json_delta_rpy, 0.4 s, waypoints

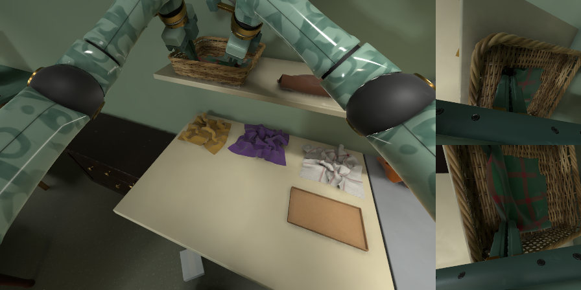R 668 18 1213, 55 19 -81, 83 -24 51, 2. L 705 146 1214, 49 -15 -86, 82 -25 51, 2. Base. Head 6 46. Camera 137 8 1404, 69 7 -72, 10 -99 0

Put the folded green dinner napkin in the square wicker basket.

{"right": {"position": {"x": -8.2, "y": 2.9, "z": 0.7}, "rotation": {"roll": 0.6, "pitch": 3.0, "yaw": 0.0}, "grip": 0.00}, "left": {"position": {"x": -8.6, "y": 2.3, "z": 0.0}, "rotation": {"roll": 1.0, "pitch": 2.8, "yaw": 0.0}, "grip": 0.00}}
